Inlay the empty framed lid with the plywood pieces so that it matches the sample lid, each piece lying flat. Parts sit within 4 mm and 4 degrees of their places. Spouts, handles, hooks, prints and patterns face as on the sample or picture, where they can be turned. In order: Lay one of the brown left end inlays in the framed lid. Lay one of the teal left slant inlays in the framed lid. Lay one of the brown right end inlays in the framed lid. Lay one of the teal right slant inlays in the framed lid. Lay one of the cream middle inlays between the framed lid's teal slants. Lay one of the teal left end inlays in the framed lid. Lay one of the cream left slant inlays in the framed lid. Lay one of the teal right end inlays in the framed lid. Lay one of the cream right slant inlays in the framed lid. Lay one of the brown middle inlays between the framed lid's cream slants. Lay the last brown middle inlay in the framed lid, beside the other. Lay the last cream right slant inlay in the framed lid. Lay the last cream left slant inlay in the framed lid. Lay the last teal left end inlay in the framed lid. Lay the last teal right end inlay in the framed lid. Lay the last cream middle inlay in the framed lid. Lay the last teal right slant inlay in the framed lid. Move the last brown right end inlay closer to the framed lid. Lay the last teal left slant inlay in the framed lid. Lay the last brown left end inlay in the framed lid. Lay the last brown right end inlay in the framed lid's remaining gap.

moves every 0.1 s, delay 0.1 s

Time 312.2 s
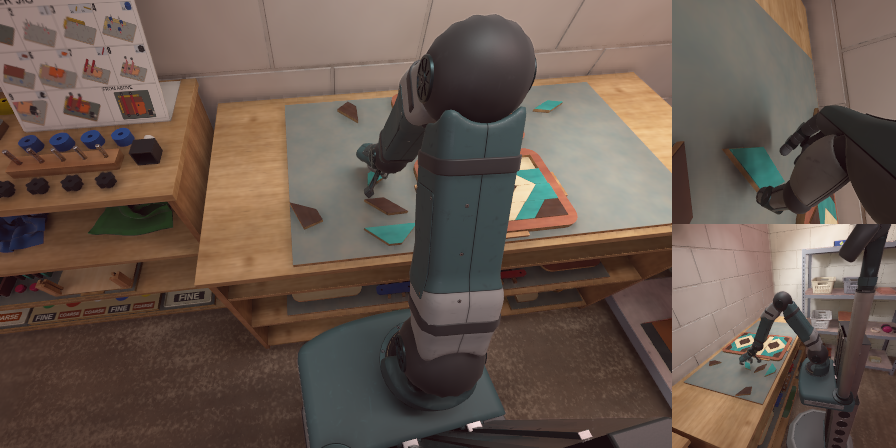C557 R528665400539588527440502580030t516516625i515578626m506544575e531542316 E487557

R501516501
R500512500
R500506499
R500502500
hold
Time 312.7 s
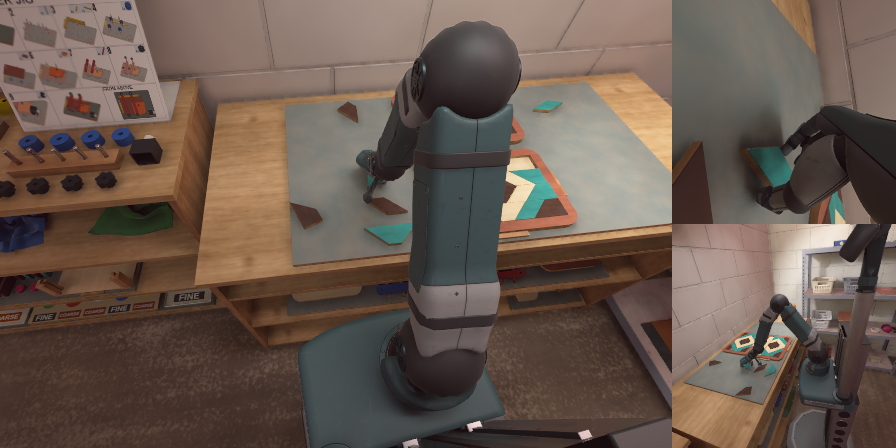C557 R528671400539588527441501581030t516516625i515578625m506544575e530546321 E487557

hold
Rt499505500i500495500
hold
Rt500505500
Rt500505500i500494500
Rt501503499i501495499m500500499
Rt501507499i502491499m500500497
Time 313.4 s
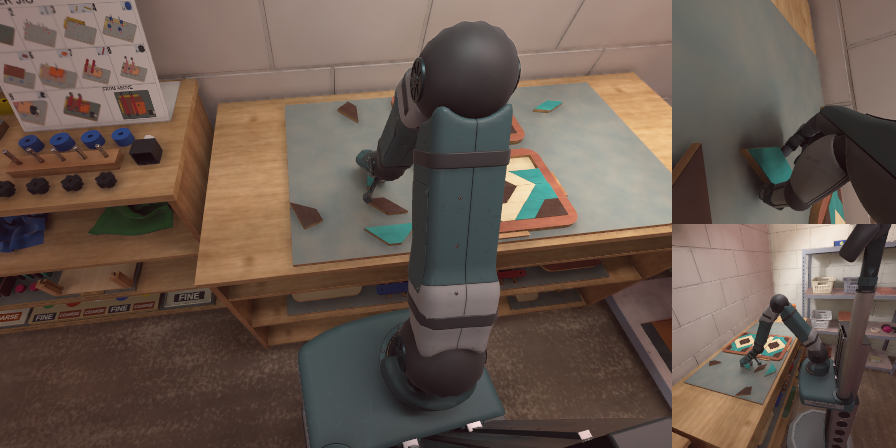C557 R528671400539588527441501581023t515521625i514575626m506544575e530546321 E487557

Rt501511498i502487498
Rm500500497
R501501499499501500500m500500497
R502500500496505504500m500500497
R502500501494511509500t500509498m500500497
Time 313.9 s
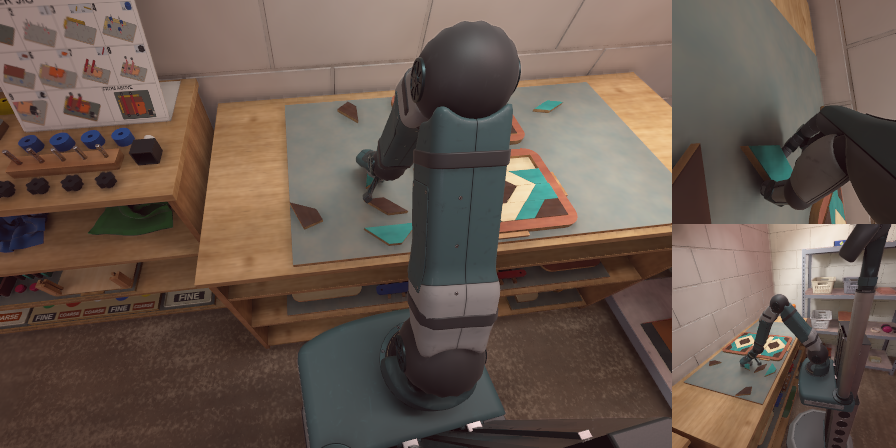C557 R528671400538589526442501581019t515524624i515573625m506544570e530546321 E487557

R502500501493514511500m500500497
R503500502494514511500
R503500502494515511500t501508498i501490498m500500497
R503500502495515511500m500500497
R504500501496515510500t501507499i500492499
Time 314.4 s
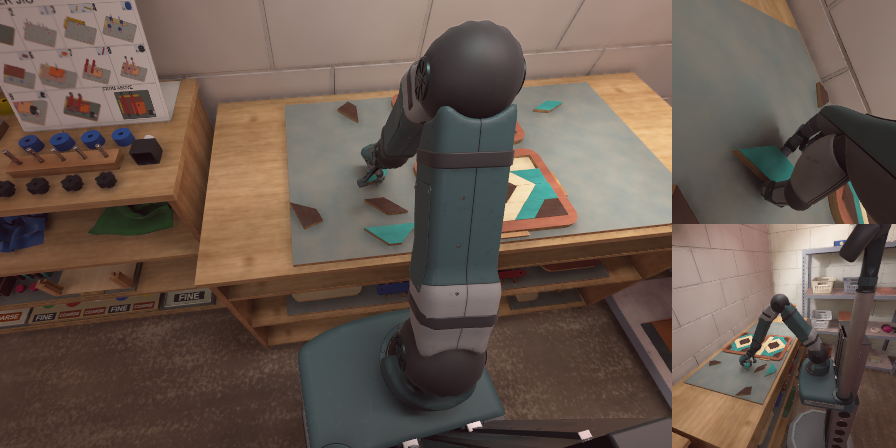C557 R528670401523597507465501593020t515523624i515572625m506544566e532546321 E487557

R504500501497515510500t502509498i501490498m500501498
R503500501498516511500t502511498
R503500501498516511500t501507499i501493499m500501499
R502500500498515510500t501504500i500496500m500500501
R502501500499515510500m500500502
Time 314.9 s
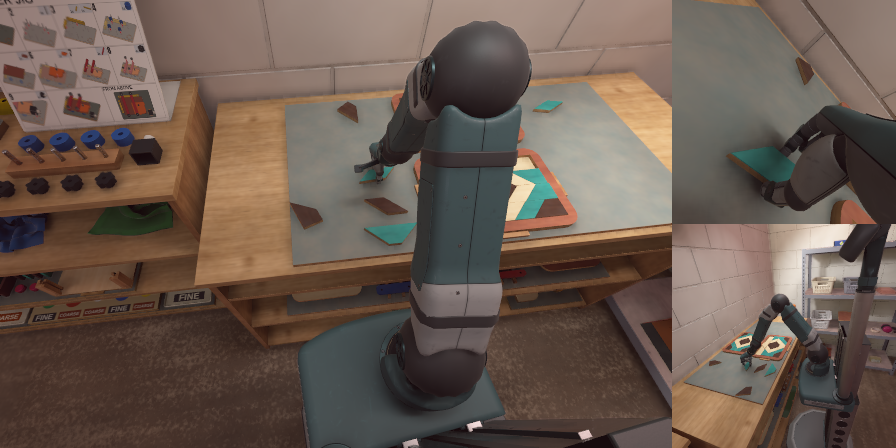C557 R528670401502600498495502600021t515523624i515572625m506545563e533546321 E487557

R503501500501516511500m500499503
R503501499501516511500t502505499
R503501499501515511500
R503501499502515510500t502504499m500500502
R503501499503515511500
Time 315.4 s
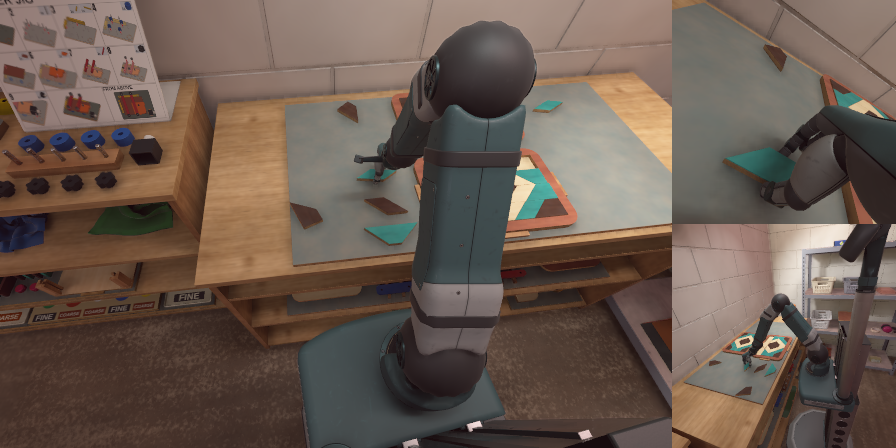C557 R529670401484599502522501598021t515522624i515572626m506544566e534546321 E487557

R503501499503515511500
R503501498504515511500t501506499
R502501498505514511500i501495499
R502502498505514511500m500500499
R502500498505513511500t500505500
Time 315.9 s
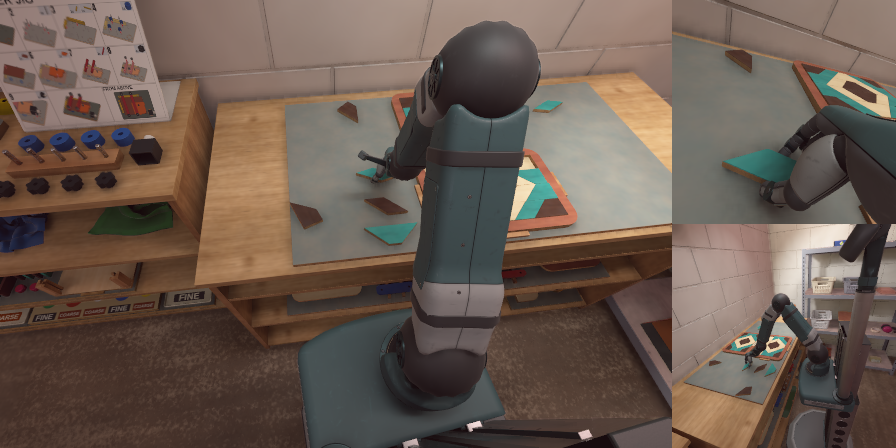C557 R529670400466593517547501588021t516522624i515573626m506544568e535546321 E487557

R501492498504508507500i500495499
R501481499t501506499i500494499
R500468500t501505499i500496499
R503461501t501504499m500500501
R519466502498501497500
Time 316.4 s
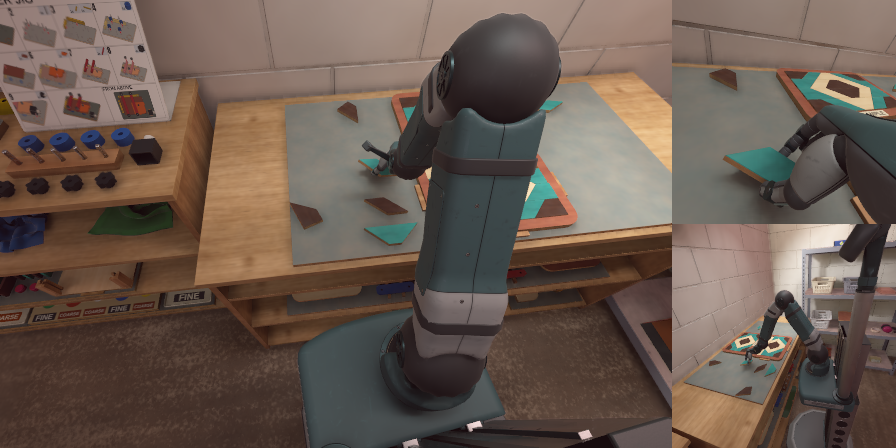C557 R529660400461589525556502583021t516522625i515573625m506544567e535542315 E487557

R536476504497503496500
R546485506496504495500t500505499
R549491505495504495500t500506499i501495499
R551494505495503495500m500500499
R552496506495503495500t500507499i501493499
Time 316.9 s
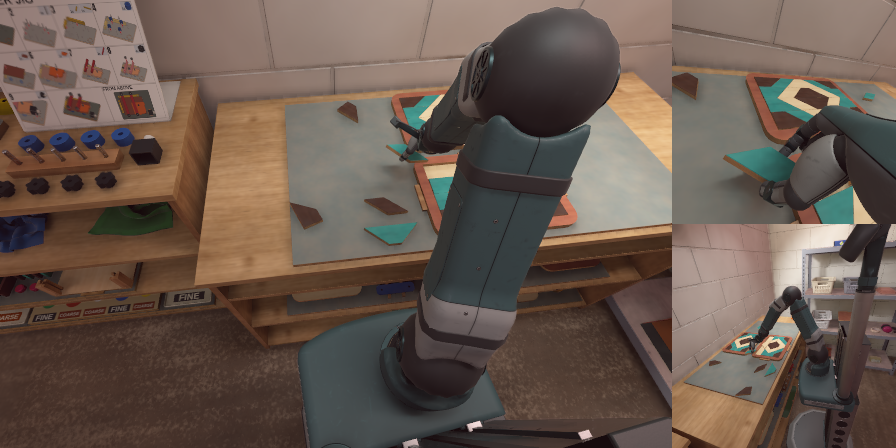C557 R550650402469593520560503580021t516522624i515572625m506544568e540537307 E487557

R553497506496503495500t500508499i500492499m500500498
R553498505496503495500t500509499m500500497
R553499504495502495500t500510498i501490498
R553499505494502496500m500501498
R553501505494502496500t500508498i501491498m500501498
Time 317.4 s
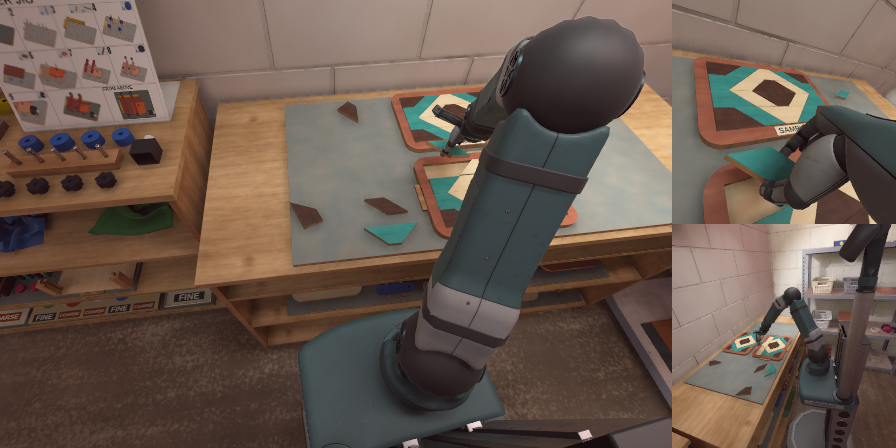C557 R578649405478597512564505576020t516523625i515572625m506544565e549540311 E487557

R553502505495501496500i501492499
R552503505495501497500t500507499i501493499
R552503505495501497500t500509498i501492499
R552505505495500497500i501491498
R551508504495499497500
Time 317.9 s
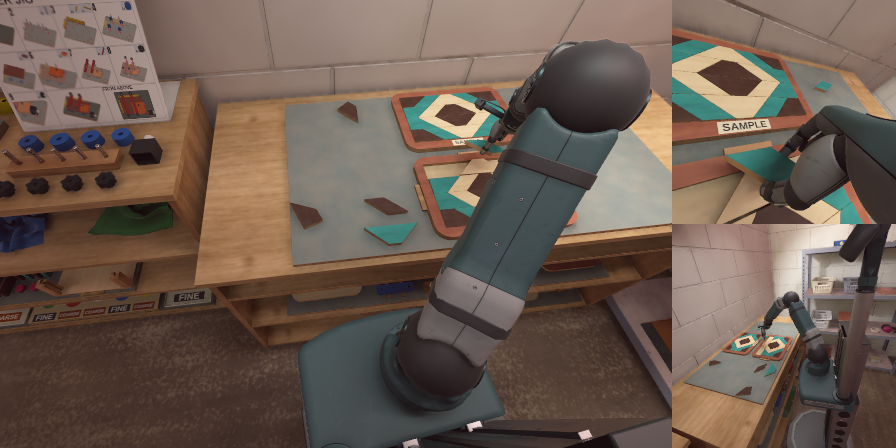C557 R606651408483599502566509574021t515523624i515572625m506545563e560548317 E487557

R546515504495499498500
R538521504497500498500t501510498
R522526502499500499500t501511498i502490498
R508525499
R501515499t500509499i501491499
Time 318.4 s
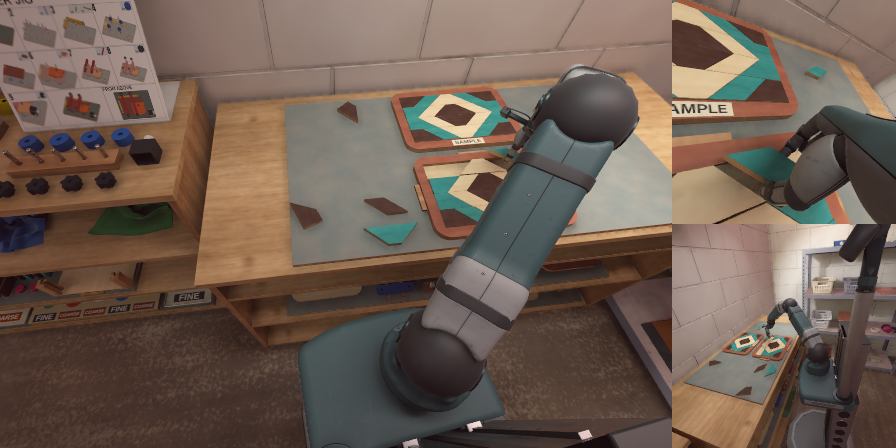C557 R625661410486599496566513574020t516523624i515572625m506545563e572561324 E487557

Rt500506499i501494499
Rt500505499i500496499m500500502
Rt500504499m500499503
R500500500500500500500m500499503
R499503500501501501500t500505499m500499502
R498506500501503501500i501495500
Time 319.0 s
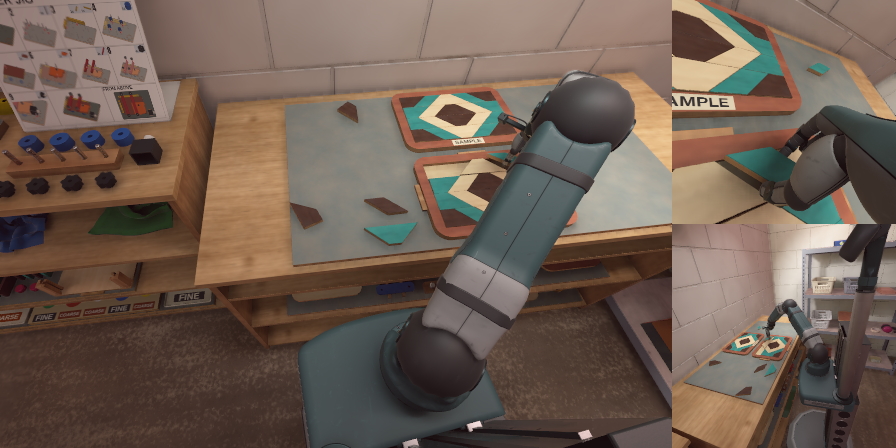C557 R625664409486599496566512574021t515522624i515572625m506544565e573563325 E487557

R498506500501502501500m500500501
R499505500
hold
hold
hold
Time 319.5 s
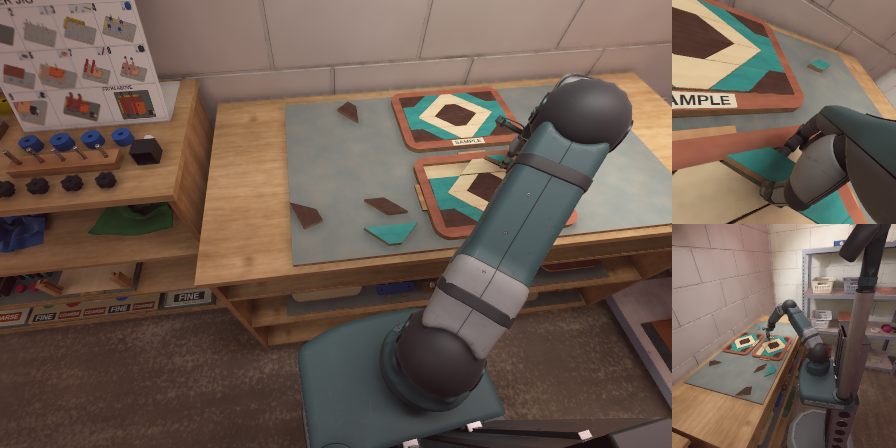C557 R624666410485599498568512573021t515522624i515573626m506544567e573564326 E487557

Rt500502500i500497500
Rt500501500i500499500
Rt500498500i500502500
Rt500496500i500504500
Rt500495500i500505500
Rm500500501
Ri500502500m500500504
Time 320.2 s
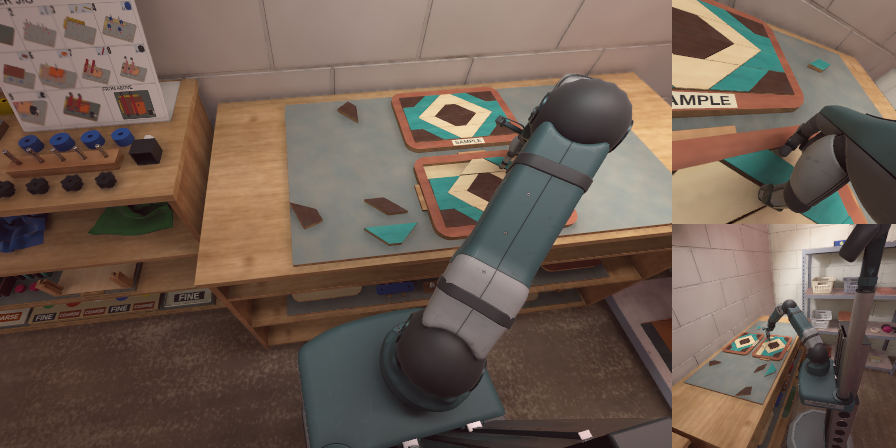C557 R624666410485599498568512573028t515518624i515578626m506544567e573564326 E487557

Rm500500505
R502501498497500502500t500499500m500500505
R507502495492500504500m500500504
R508502494492500505500
R503502495495500503500
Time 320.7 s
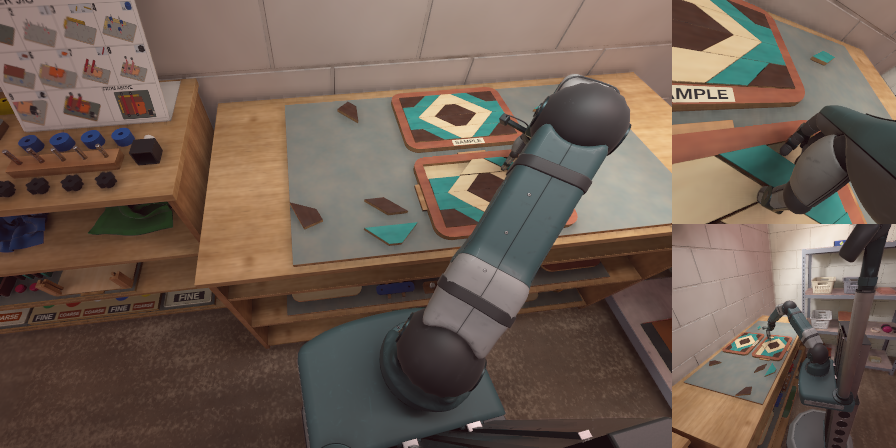C557 R626667408480597490567521571029t515516624i515578626m506544574e575567327 E487557

R498501496
R497500497i500499500
R498500498
Ri500499499
hold
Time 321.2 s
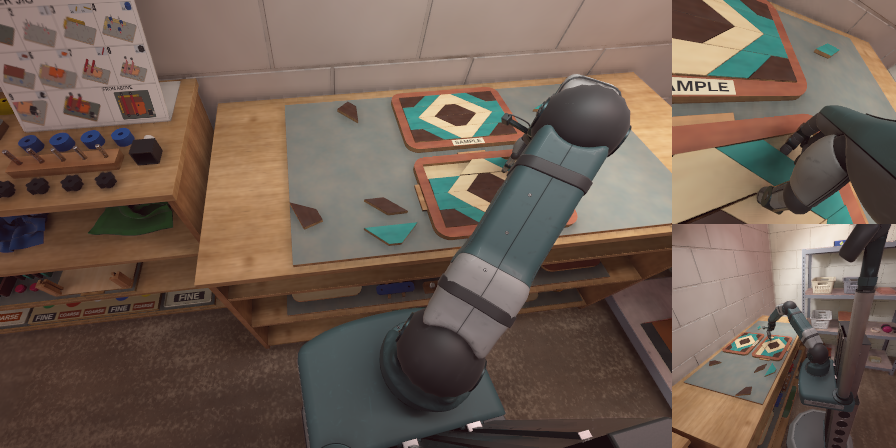C557 R625667406479597488567523571029t515516624i515578626m506544574e575566327 E487557

hold
hold
hold
R501500501t500491500i500509501
R503497502
R502488501
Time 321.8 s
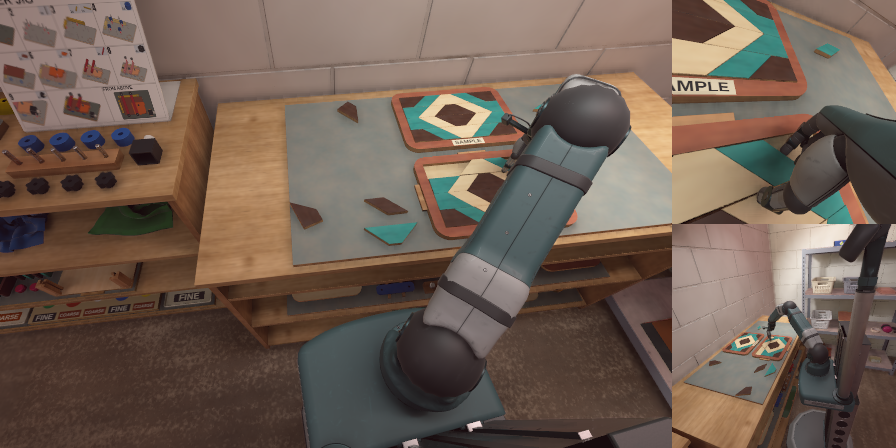C557 R625667407479597488567523571031t515515624i515579625m506544574e575566327 E487557

R498480502501500500500
R485477509502500500500
R471480516504499500500
R461487521505499500500
R457491524506499501500
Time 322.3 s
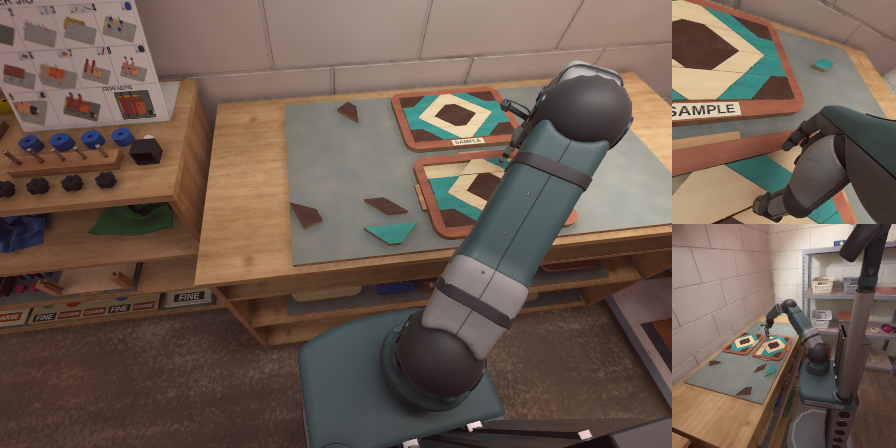C557 R620658411480598491566520572042t515508624i515586626m506544574e571561326 E487557

R455494525506499501500
R455495526507499501500
R454496526507499502500
R454497525506499502500
R454498526506499503500
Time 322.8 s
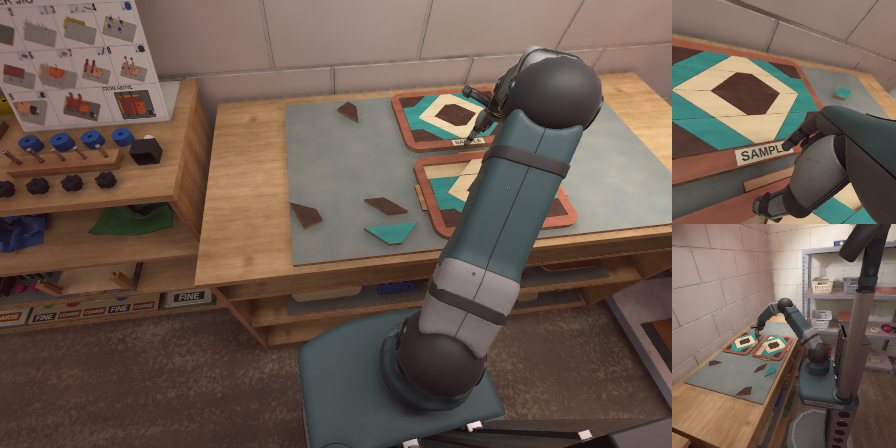C557 R596655424478597502564513575042t515508624i515586626m506544574e560558328 E487557

R454499526507499503500
R454499525507499503500
R454499525507499504500
R455500526506499504500
R455501526506499504500
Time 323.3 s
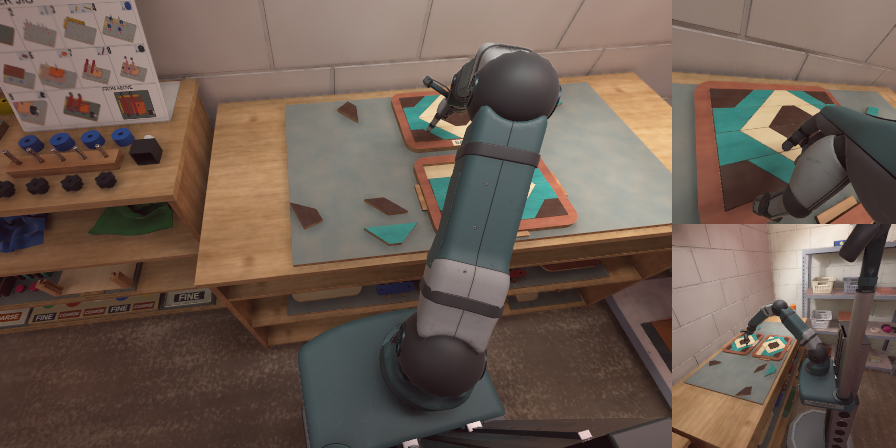C557 R572654439472595514562507578042t515508624i515586626m506544574e551559333 E487557

R455501525507499504500
R454501525506499505500
R454502525506499505500
R455503525506499505500
R455503525506500506500
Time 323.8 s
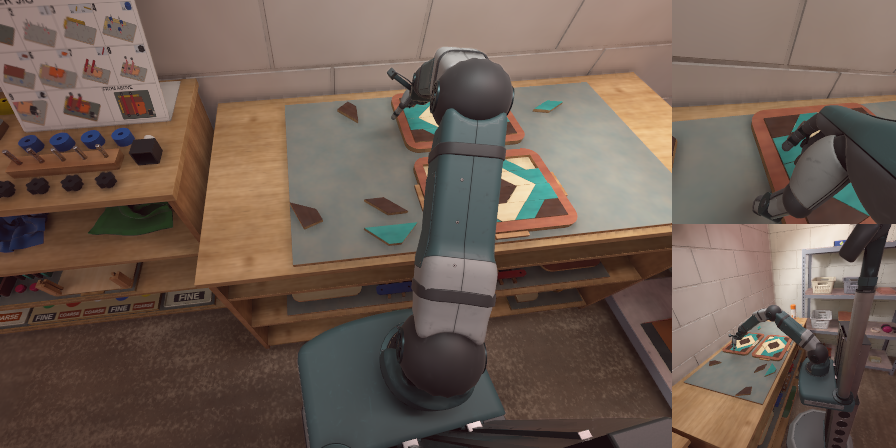C557 R547654453464591523560503580042t515508624i515586626m506544574e542565339 E487557

R455504525506500506500
R455505525506500506500
R456506525506500506500
R457509525505500506500
R459512523505500506500
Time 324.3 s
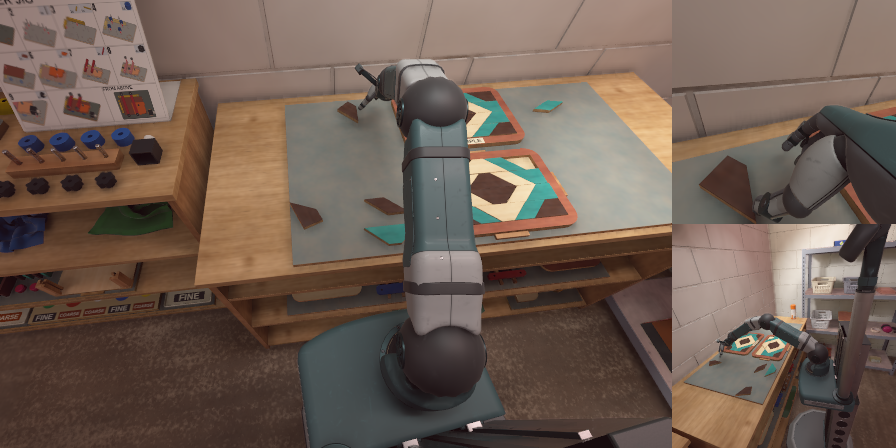C557 R523656467454583532559502581042t515508624i515586626m506544574e533576346 E487557

R471518516504500505500
R485521508
R495514503501500501500
hold
hold
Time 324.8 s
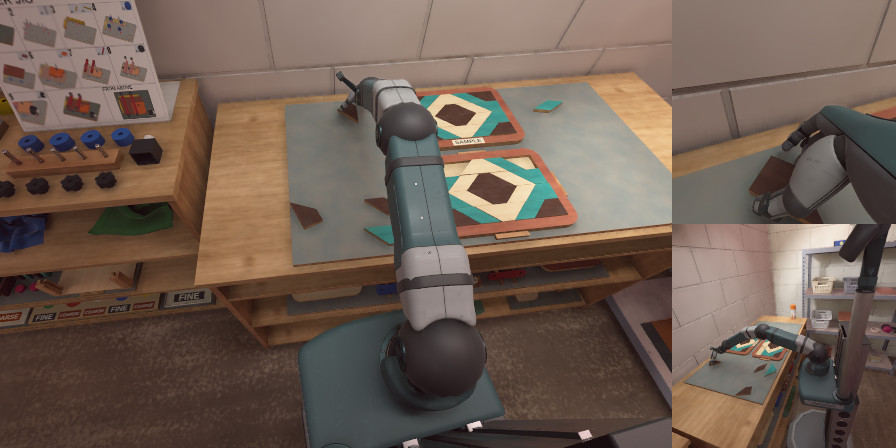C557 R510664475449578535559502581042t515508624i515586626m506544574e528589351 E487557

hold
R500508501
R500515501
R501516501
R501512501500500499500
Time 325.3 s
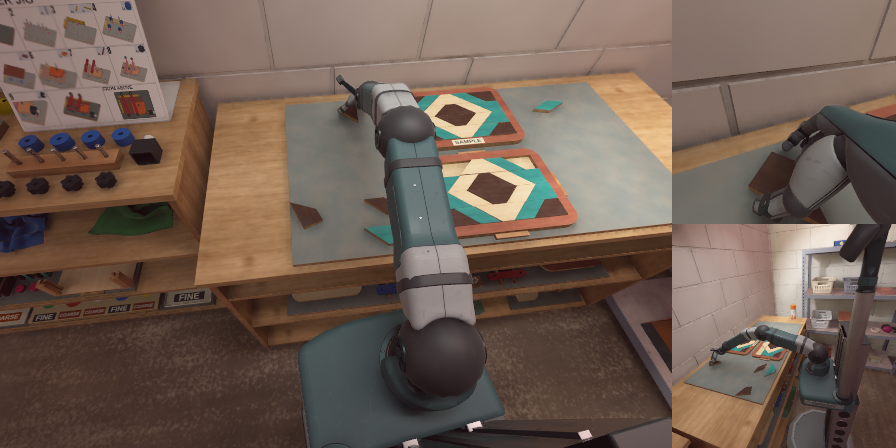C557 R509669475449578536559502581042t515508624i515586626m506544574e528593352 E487557

hold
R500502500500500500500
Ri500500499
hold
Rt500506500i500496500
Rt500505500i500494500
